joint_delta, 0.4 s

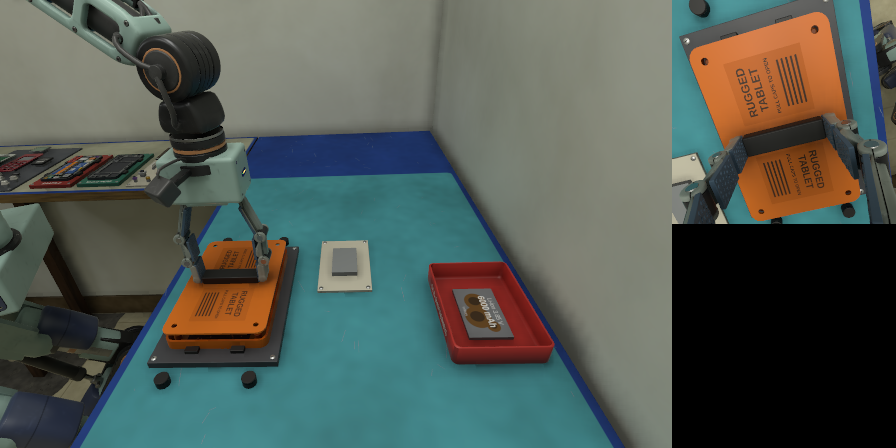R joints 27 24 -8 101 4 55 -103, 439 -264 61, 1 0 -100, -92 40 -1, 83. Torso joints 221. Base. Camera 429 -745 400, 30 80 -52, 93 -38 -4

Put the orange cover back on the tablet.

R499505500504499491502491 B500500500
